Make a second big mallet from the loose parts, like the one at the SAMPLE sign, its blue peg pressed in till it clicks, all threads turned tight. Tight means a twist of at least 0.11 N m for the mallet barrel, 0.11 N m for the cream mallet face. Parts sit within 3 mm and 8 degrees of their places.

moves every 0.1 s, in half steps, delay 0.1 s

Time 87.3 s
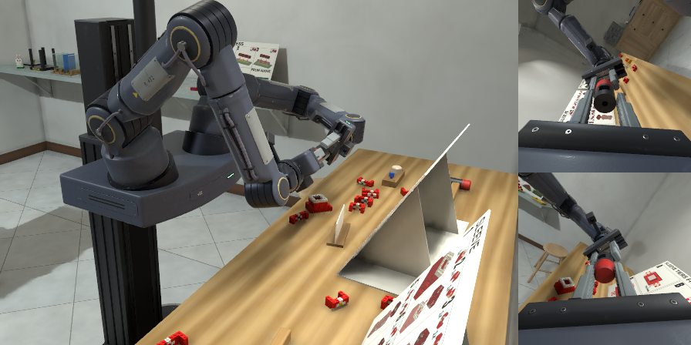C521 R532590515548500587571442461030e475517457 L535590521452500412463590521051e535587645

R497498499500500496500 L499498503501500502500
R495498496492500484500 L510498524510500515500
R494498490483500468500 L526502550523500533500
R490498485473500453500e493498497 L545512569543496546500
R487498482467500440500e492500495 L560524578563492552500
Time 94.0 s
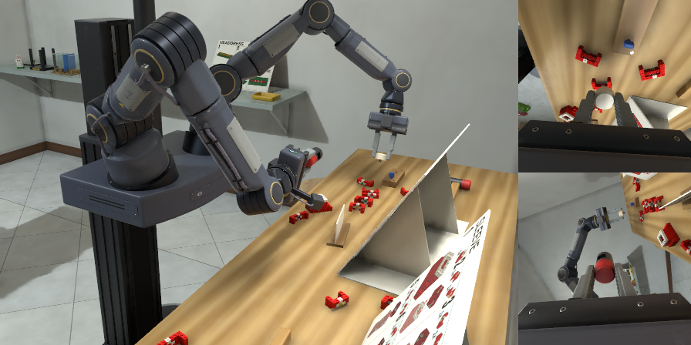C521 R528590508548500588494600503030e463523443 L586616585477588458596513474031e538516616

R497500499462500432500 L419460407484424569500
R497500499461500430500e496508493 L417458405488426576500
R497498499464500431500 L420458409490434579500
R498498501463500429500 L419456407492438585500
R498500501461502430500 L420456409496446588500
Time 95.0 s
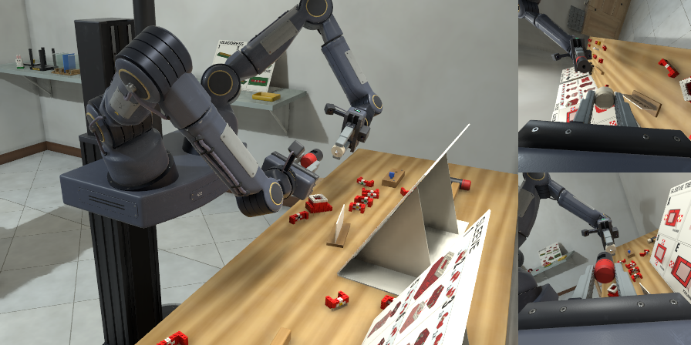C521 R528590508548500588586521453030e458527438 L546594538453522415477590536030e538515609

R498498501473500449500 L442472426503490585500
R497500499478500462500 L457486439504494566500
R497498499488500477500 L476494465502498537500
R498498501
L498498501
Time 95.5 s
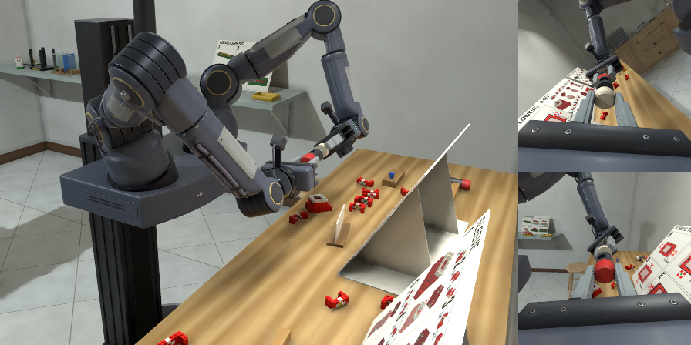C521 R528590508548499588587487453030e456529436 L537590525452500412435567536030e543520603

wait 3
L498500501
L499500503
hold
L498500501
hold
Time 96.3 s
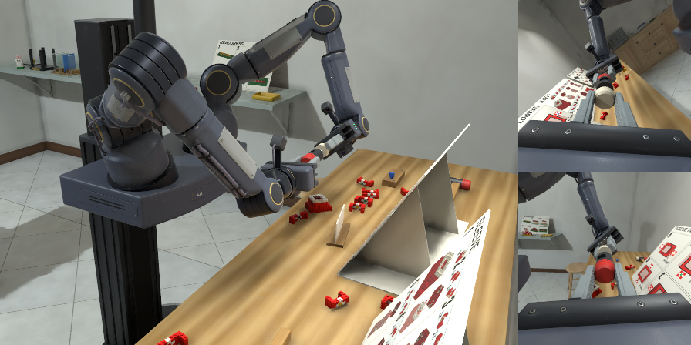C521 R528590508548499588587488453030e456529436 L537591525452500413436568536030e543520604

hold
L497498499
L494500494
L492500491500498500500
L492500491
L494498490
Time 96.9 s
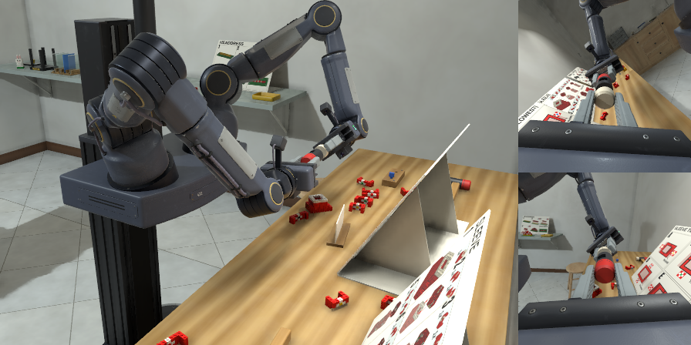C521 R528590508548499588587488453030e456529436 L536591523452500412435568535030e543520603

L494500490502500499500
L492500491
L492500491
L492498491
L494498490
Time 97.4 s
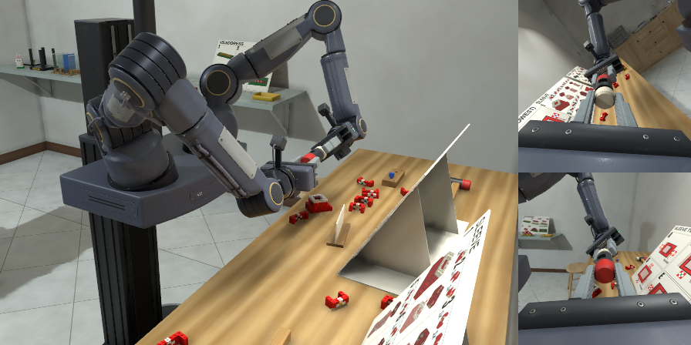C521 R528591508548499588587488453030e456529436 L535591520452501412436568536030e543520601

L494498490
L494498490
L493498493
R499498503 L499498503
hold
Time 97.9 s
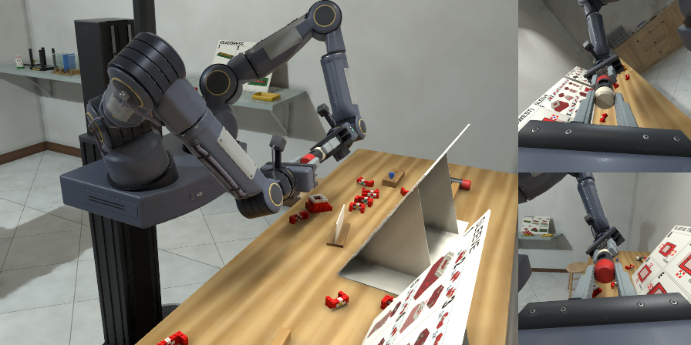C521 R528591508548499588587488453030e456529436 L534591519452501412436568536030e544520601

hold
hold
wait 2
R498498501518500533500 L497498499477500460500
R498498501538500568500 L497498499456500421500
R499498503545500583500 L498498501447500403500
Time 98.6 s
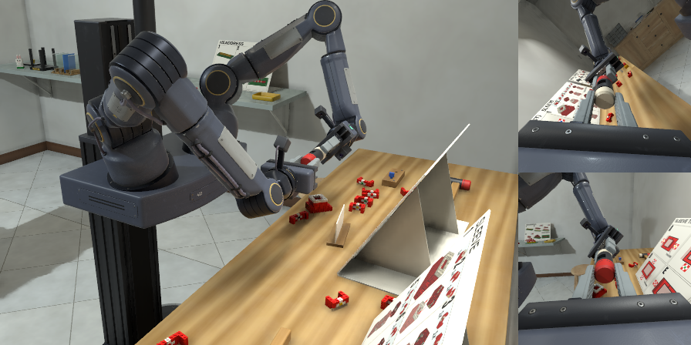C521 R528591508548499588587515453030e457528437 L535591519452501412458587524030e544521603

R498498504545500583500 L498498501447500403500
R498498501547500584500 L497498499446500402500
R498500501547498584500e519490516 L497498499446500402500
R499498503546498585500 L498498501446500402500
R498498504546498585500 L498496501446502402500
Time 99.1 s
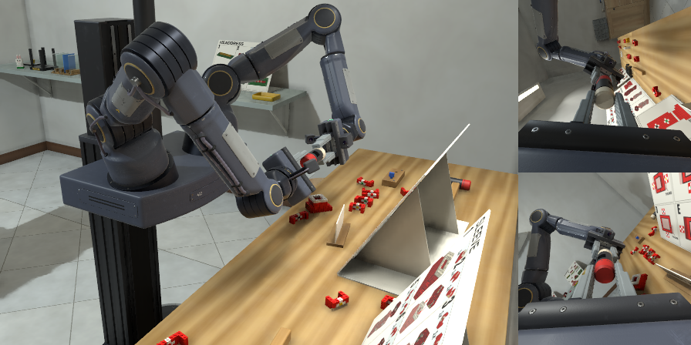C521 R528591508548499588546585475030e461525441 L535591519453501412543588478030e544524609

R497498502547500584500 L497498499446502402500
R497500502547498584500 L497498499445502400500
R498498504546498585500 L498498501445500400500
R498498504545498583500 L497498502447500403500e502524534
R497498502546498582500 L497500499449502402500
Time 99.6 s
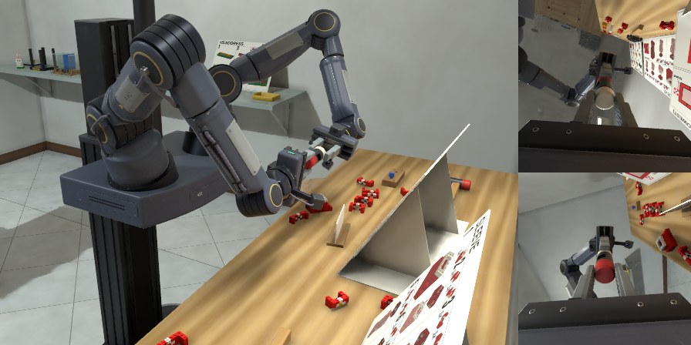C521 R528591508548500588472595516030e464523444 L534590520453500412588505453030e545529617

R498498501546498582500 L497500499449500402500
R498498501546498585500e516492518 L497500499448500401500
R498496504545498583500 L498500501449500402500
R498498504546498585500 L498502501447502399500
R498498501547500584500 L497502499448500401500
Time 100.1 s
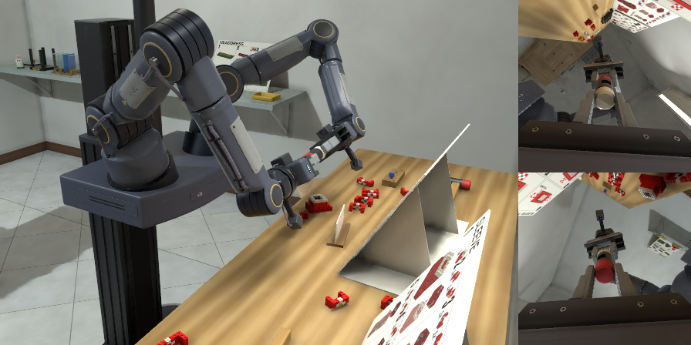C521 R528591508548500588418537545030e466521447 L534590520453499412550418474030e545537626

R498498501547500584500 L497502499450500401500e498540534
R498496501546498582500 L497500499450500401500
R499496503546500582500 L497502499449500402500
R498496501546500585500 L497502499448500401500
R498496501546500585500 L497502499448500401500
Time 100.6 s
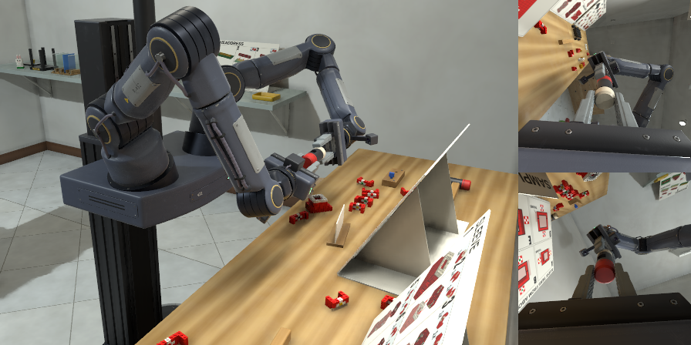C521 R528591508547500588422453542030e468520450 L534591519452500412466408519030e544549635

R498496501547500584500e513496513 L497502499448500401500
R500498500548500585500 L497502499447500399500
R501498502548500585500 L498502501447500399500
R500498500546502582500 L497502499449500402500
R498496501546502585500 L497500499448500401500
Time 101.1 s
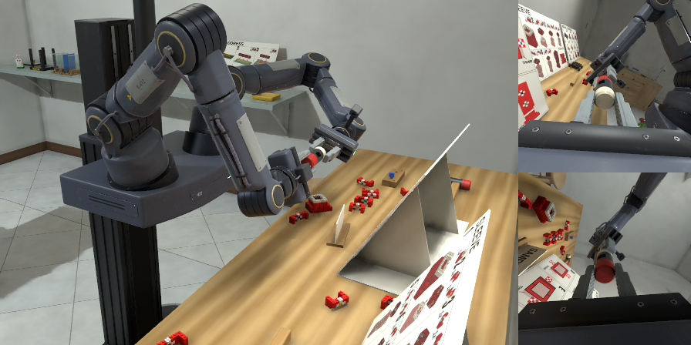C521 R528591508547500588482402509030e471519452 L534591519452500412413486547030e542564642

R500496500545500583500 L497500499447500403500
R500496500547500584500 L497500499446500402500
R500498500546502582500 L497500499449500402500
R498498501548502585500e510498513 L496498498448500401500
R498498501547500584500 L494498499447500403500e475594497
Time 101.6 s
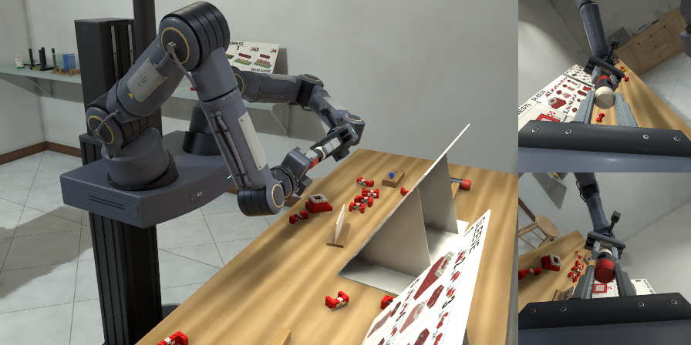C521 R528591508547499588554421470030e473518455 L535591519452501412444576532030e538581645

R498498501542500580500 L494498499448500410500e465620486
R498498501527500551500 L497498499466500441500e472592485
hold
hold
hold
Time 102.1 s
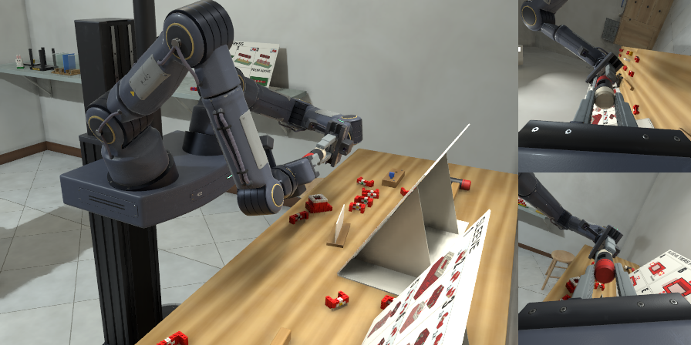C521 R528591508547500588578454458030e473517456 L535591519453501412483598510030e532598643

L497498499500500500513
hold
hold
hold
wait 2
R497498499490500480500 L497500499511500521500e499506498
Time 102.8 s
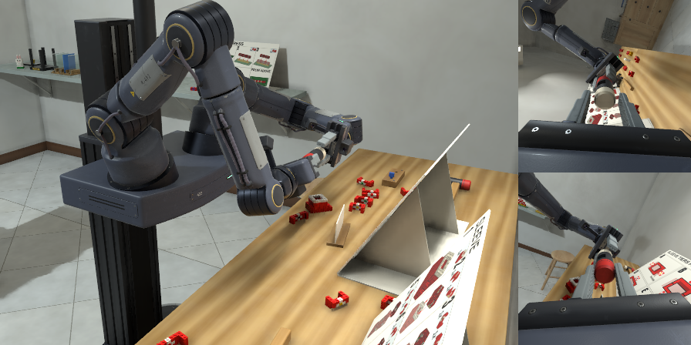C521 R528591508547500588578454458030e473517456 L534591519453501412483598510043e532597643

R497498499470500444500 L497500499534500562500e507486500
R499498498454502415500 L498498501550500591500
R498498501449502407500 L498498501556500602500e525422510
R498500501448500405500 L497498499557498603500
R497500499449500407500 L497498499555498600500
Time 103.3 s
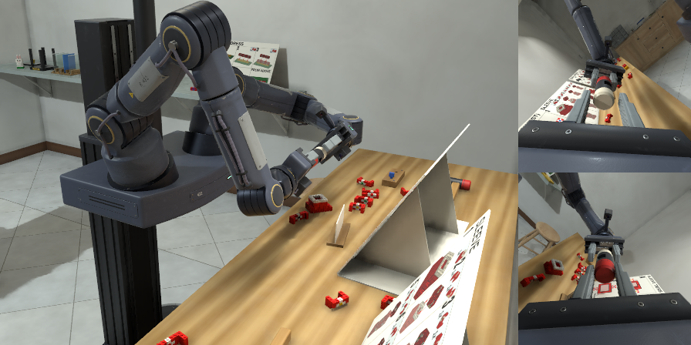C521 R529590509548500588535408481030e472518454 L534591519452501412429558539043e536585644

R497498499449500407500 L498500501555500600500
R497498499448500405500 L498498501556500602500
R497498499451500406500e496504493 L497498499555500600500
R498498501450500404500 L496498500557500603500
R498498501449500407500 L497500499556498602500
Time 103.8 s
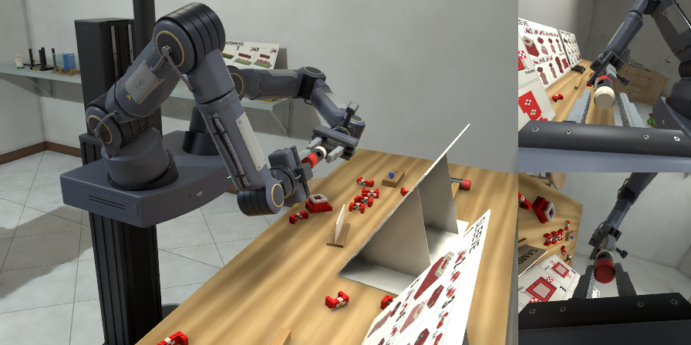C521 R528591508548499588453415525030e470519452 L534591519452501412420458543043e541566642

R497498499449502407500 L497498499555498600500
R497498499448502405500 L497498499553498601500
R498498501448500405500 L498498501555500603500
R497498499448500405500 L497498502557500603500
R497498499450500404500e496508490 L497498499556500602500
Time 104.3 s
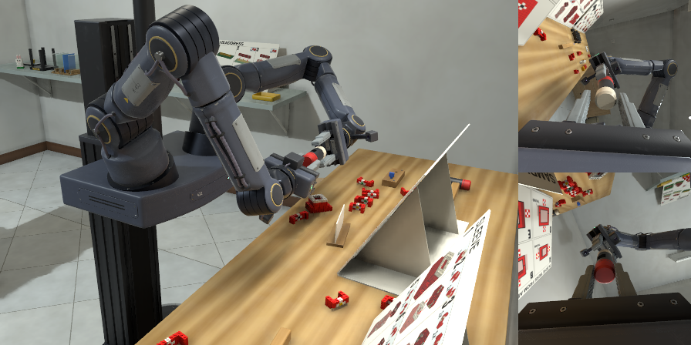C521 R529590508548500588412495548030e467520448 L534591519452501412493400503043e544550635

R497500499448500405500 L497500499556498602500
R498500501449500407500 L497500499556498602500
R498498501449500407500 L496498500555500603500
R497498499449500407500 L497498499555500603500
R497498499459500427500 L498498501544498579500
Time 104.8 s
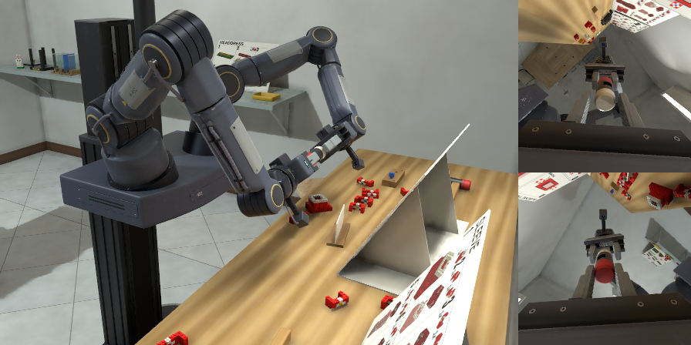C521 R529591508548499588447580529030e465522445 L534591519452500412573444460043e545537626

R497498499480500461500 L498498501523498540500
hold
R498498501499500498500
R498498501
hold
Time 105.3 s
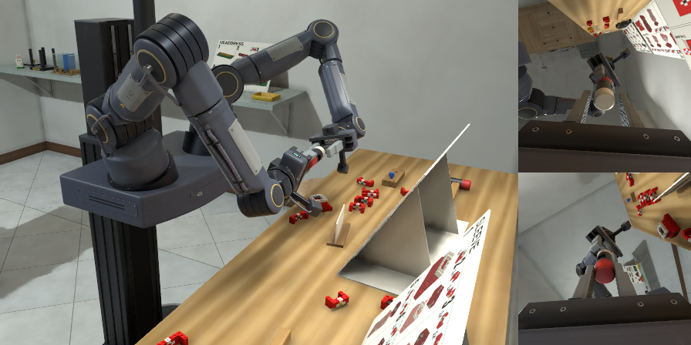C521 R529591508548500588470594517030e464522444 L534591519453501412585473454043e545535624

L497500499500500500481
hold
hold
L498498501
hold
hold
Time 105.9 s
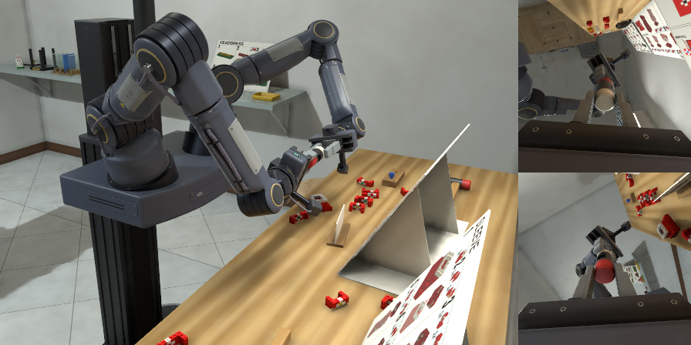C521 R529591508548499588470594517030e464522444 L534591519453501412585473454031e545535624

R498500501512500519500 L498498501488502477500
R498498501528500553500 L498498501466502438500
R498498501541498578500e514492515 L498498501451502410500e498540534
R498498501548498588500 L497498502445502400500
R498498501548500588500 L497500502445502400500
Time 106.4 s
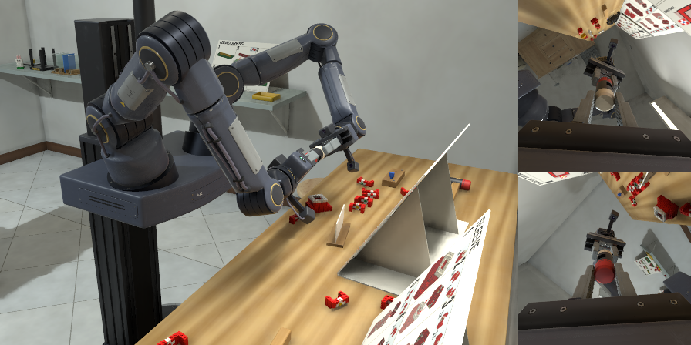C521 R529591508548499588436568535030e466521446 L534591519453501412560427467031e545542630

R497498499547500586500 L496500500448502401500
R497498499549500587500 L496500500447502399500
R500498500549500587500 L496500500447502399500
R500496500549500590500e512494516 L498502501445502397500
R500496500548500588500 L496502500445502397500
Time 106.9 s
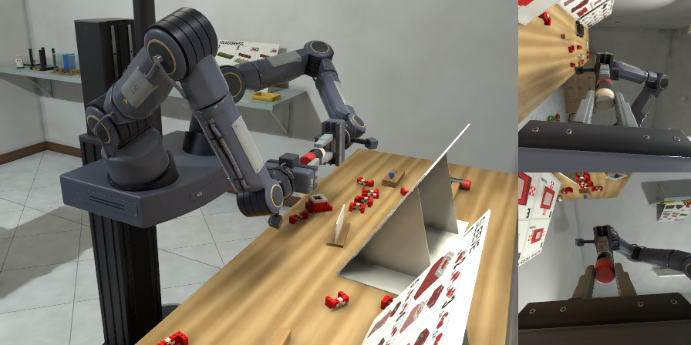C521 R528591509547500588413484547030e468520449 L534590519453500412476404513031e543556638

R500496500549500587500 L496502500445502397500
R499496498548500585500 L496502500449502400500
R499496498549502587500 L496502500449502400500
R500496500549502587500 L497502502447502399500
R500496500544500579500e510496513 L497502502450502409500
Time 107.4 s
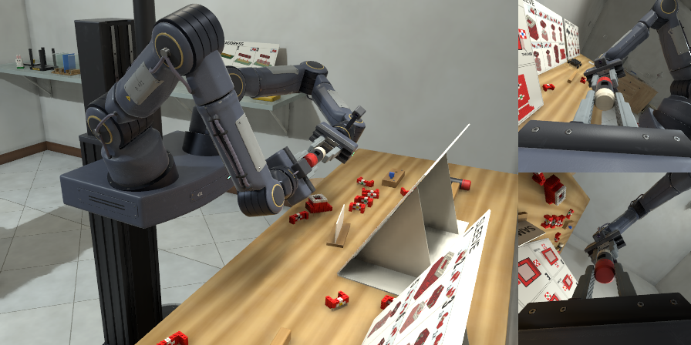C521 R528591509547500588458412523030e470519452 L534590519452501412415474546031e540572644

R500496500537500564500 L496502500461500426500
R497496499525502543500 L496500500474500450500
R497496499517502527500 L496500500484500467500
R497498499510500515500 L497502499491500482500
hold
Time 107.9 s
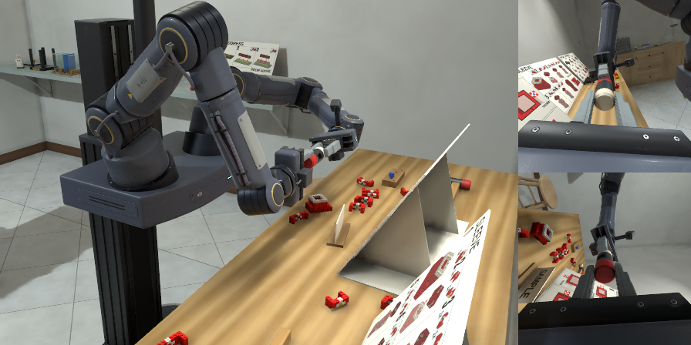C521 R529591509547500588500400500030e471518454 L534590519453501412417532545031e538581645

hold
hold
hold
R497496499503502501522 L497500502502500499490
hold
R497496499502500499500
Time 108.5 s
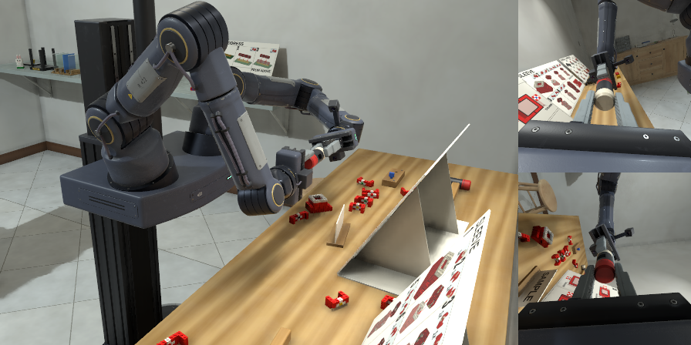C521 R528591509548500588502400499030e471518454 L534590519453500412417534545031e537581645

L497502499
hold
hold
R497500495499500498500 L499498503502500503500
R484500475492500486500 L507498519511500517500
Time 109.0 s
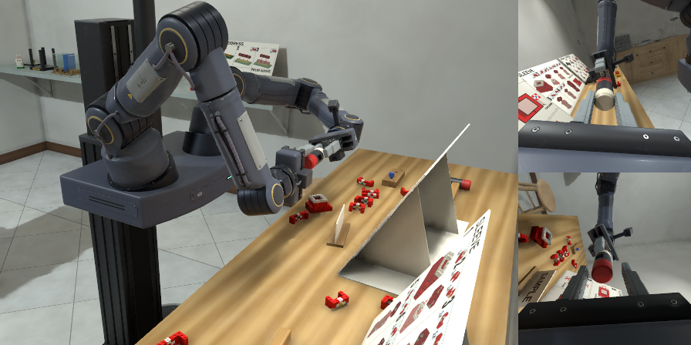C521 R528590508547500588502400498052e471518453 L534591519453501412417534545030e537581645

R471504445479500473500 L517500534523498530500
R465516413456498471500 L514504527542492530500
R467530391435494475500 L507512512559488527500
R472538379422488480500 L501514502569482523500
R472542376418482485500 L501516502571474519500
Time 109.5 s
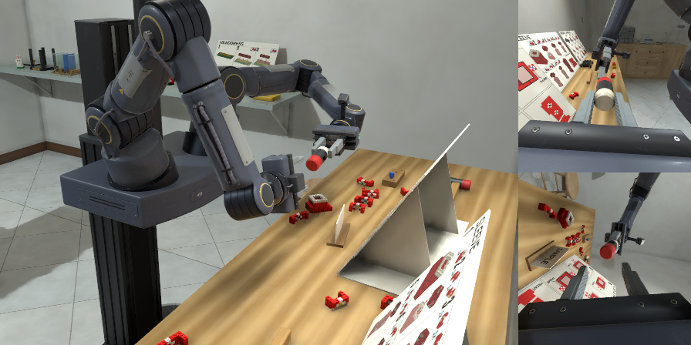C521 R522595488547522586481408534052e461511452 L537593524457522412410497544030e538554646

R473542373417476488500 L501516502570468518500
R471542370416470491500 L502514503567462517500
R471542370419466494500e506482525 L503514505563458515500
R470540368421462498500 L503514505561452511500
R470536373426458502500 L506510506555448506500
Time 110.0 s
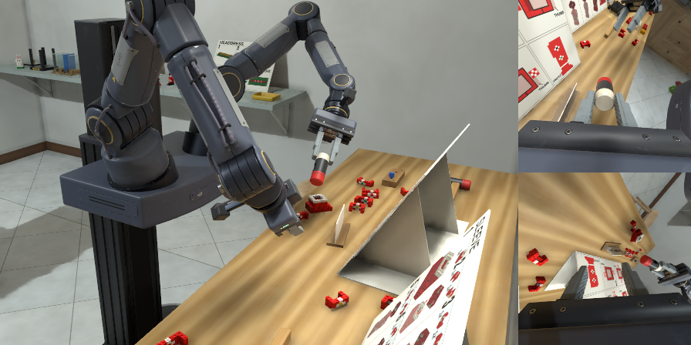C521 R515606455533574559458455579052e459504458 L538598525476566429406467500030e529511625

R472532379432456507500 L507508507550448502500e440406408
R474530387438458510500 L505506508542450500500e450436423
R476528393443458514500 L504506507538448497500e457452430
R475528395447458517500 L504504507535448495500e461460430
R475530400451458519500 L504504507530450491500e461466430
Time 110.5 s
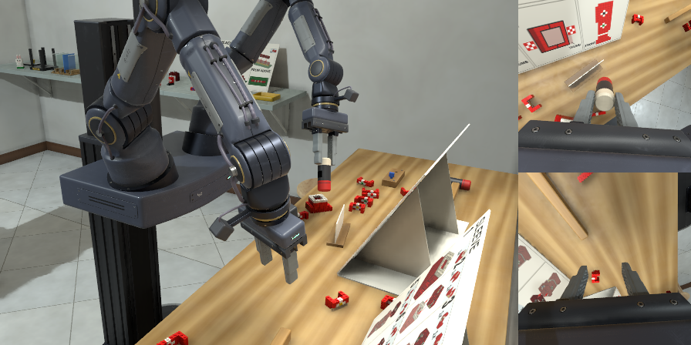C521 R508614424511598518430494571052e466507461 L540600527503590457419477446030e516494604

R474534398451456523500 L504502507526448489500
R477536406455458526500 L501502506525450487500
R480532418461462524500 L501500506520456487500
R487522445471474518500 L503498505511470488500
R495510477 L499498503504484495500
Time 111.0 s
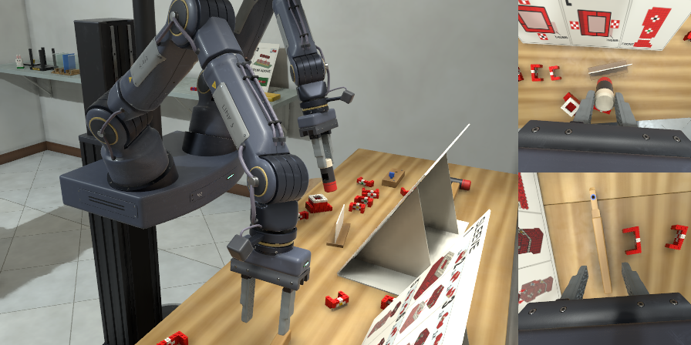C521 R502623399491598481409500542052e477515463 L542601528526595484448499415030e507488588

hold
L498500501500500500500
hold
hold
hold
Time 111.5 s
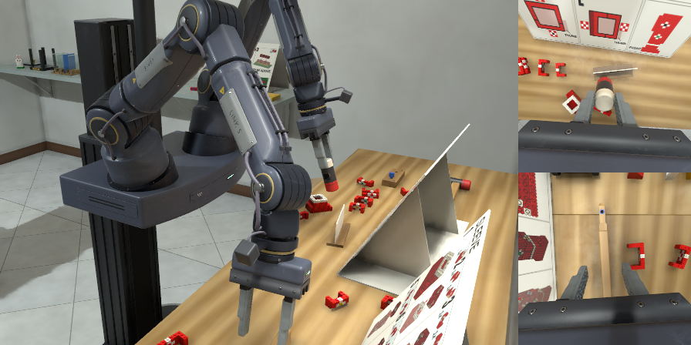C521 R502624398490597477408500539052e478515463 L542601528528595486451501413030e507488587

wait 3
R504520518489502505500
R512542535480502510500
R515558540479500508500 L499498503
R511562529483502506500
R503560517
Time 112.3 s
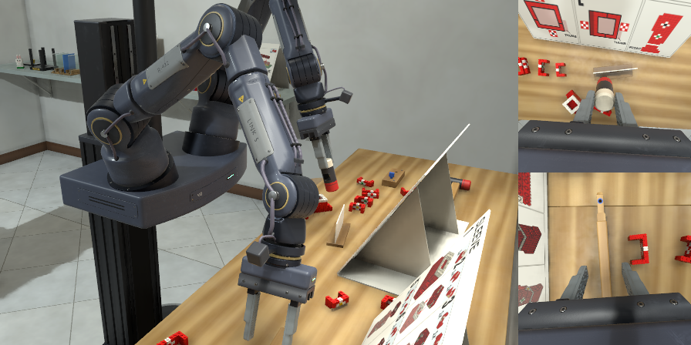C521 R504633404485593466409500540052e490523473 L542601528528595486451501413030e507488588

R501542506497500502500
R498522501 L498498501
hold
hold
hold
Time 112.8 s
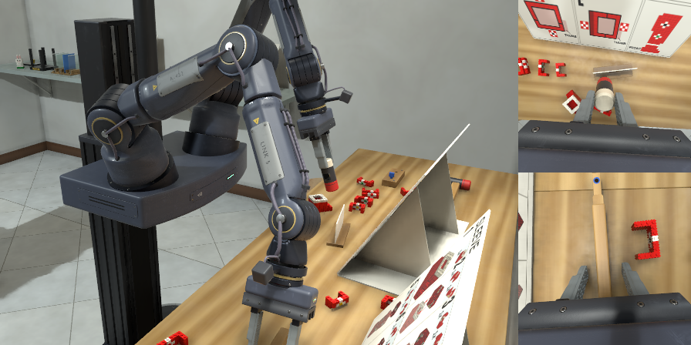C521 R504641405483591463409499541052e493528474 L542601528528595486451501413030e507488588

hold
R498498501500500500460
R498498501500500500460
R498498501500500500460
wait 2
R499500503499500498460
hold
R499500503500500500500
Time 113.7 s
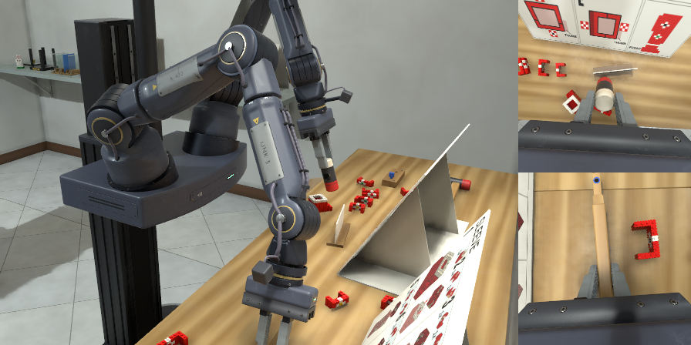C521 R504641405483591463409500541019e493528474 L542601528528595486451501413030e507488588

hold
hold
hold
hold
R498484501
R498464501
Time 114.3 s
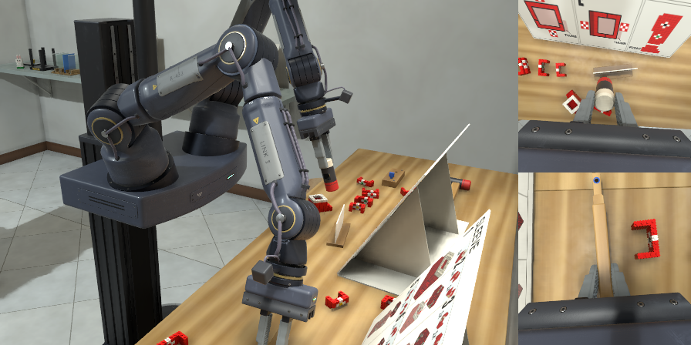C521 R504640405483591463409500541019e493527474 L542601528528595486451501413030e507488588

R498438504500492500500
R495426510502482499500
R488432522504460500500
R483446534507440500500
R485458544509430499500
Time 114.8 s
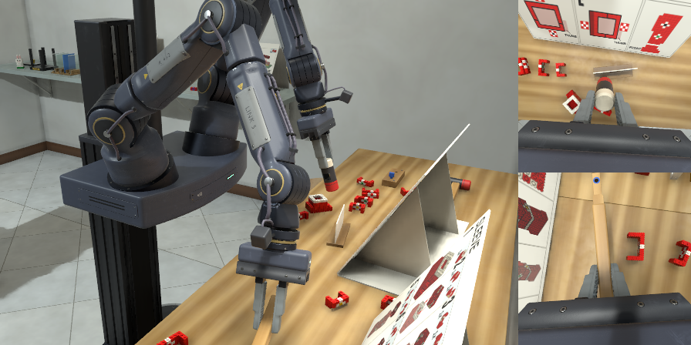C521 R502625409494592462401499515019e481510476 L542601528528595486451501413030e507488588

R489460554509426499500
R491464562508426502500
R493468568507428503500
R498472572506428501500
R500472575504426500500
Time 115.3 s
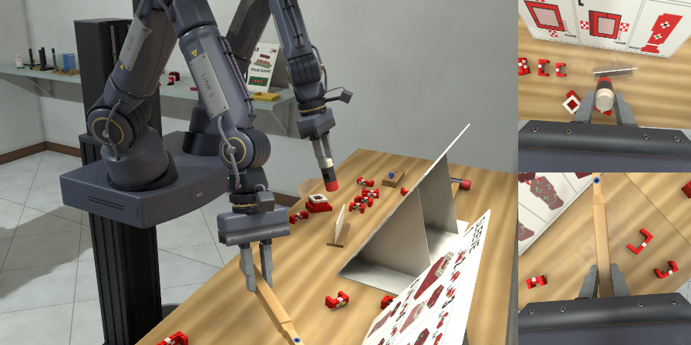C521 R501616425516595472414500450019e458495472 L542601528528595486451501413030e507488588

R503474573503426501500
R509476572500426500500
R512480573496426498500
R514482571495424496500
R518484571494426494500
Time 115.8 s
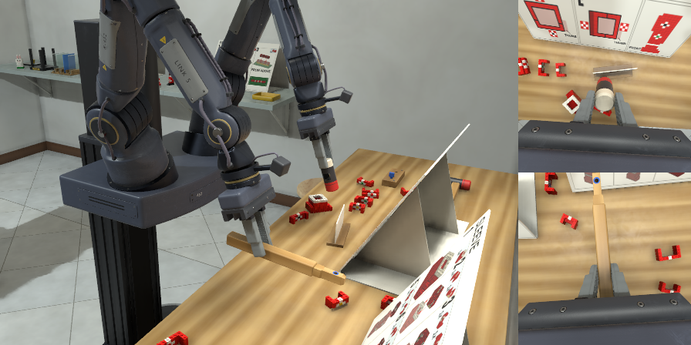C521 R503610444531594487465499406019e441492467 L542601528528595486451501413030e507488588

R521486572493426493500
R526490571492426491500
R529492569491426489500
R530494571490426487500
R529494569489426486500
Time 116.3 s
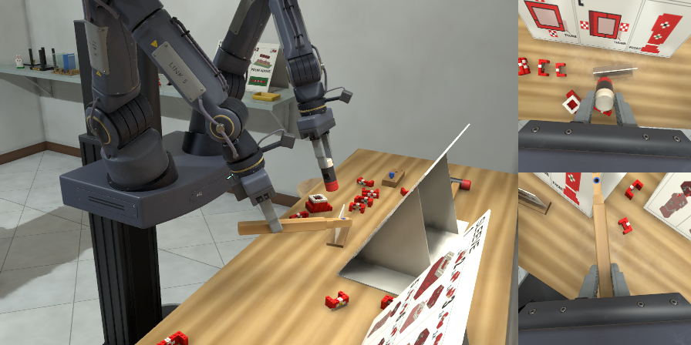C521 R510608462541591504530491405019e436494461 L542601528528595486451501413030e507488588

R530496566486426485500
R527498563483428484500
R527500563482430486500
R529500565482432486500
R531500565486454490500
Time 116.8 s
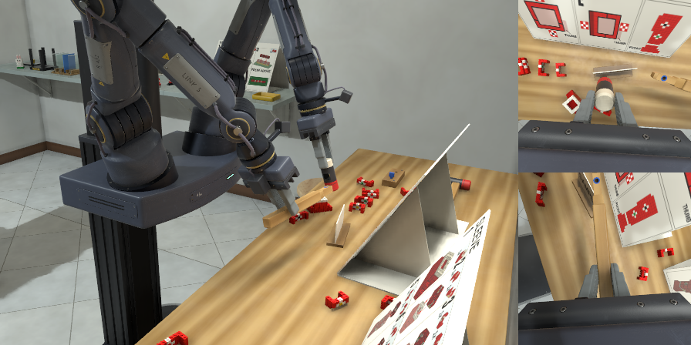C521 R518608479545587520579472445019e439500453 L542601528528595486451501413030e507488588

R530500564494476494500
R519498542
hold
hold
hold
